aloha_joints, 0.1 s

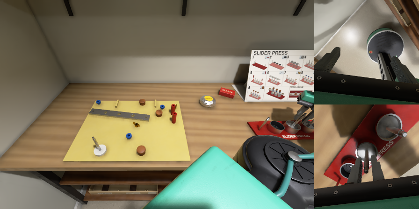R joints 88 138 -88 95 -89 90 -148, 43 -803 95, 1 -1 -100, -97 -25 0, 19. L joints 6 122 23 126 133 -93 42, 349 351 329, 0 1 -100, 0 -100 -1, 110. Torso joints 610. Base. Head -37 42. Camera 117 -52 528, 60 -45 -66, -61 -80 0
[0.112, 2.125, 0.401, 2.199, 2.314, -1.617, 0.729, 1.00, 1.536, 2.412, -1.538, 1.656, -1.547, 1.565, -2.584, 0.18, 0.610, 0.000, 0.000, 0.000, -0.650, 0.726]

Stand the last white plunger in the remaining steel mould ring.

[0.112, 2.124, 0.400, 2.199, 2.313, -1.617, 0.729, 1.00, 1.491, 2.413, -1.444, 1.656, -1.507, 1.625, -2.578, 0.18, 0.610, 0.000, 0.000, 0.000, -0.647, 0.726]
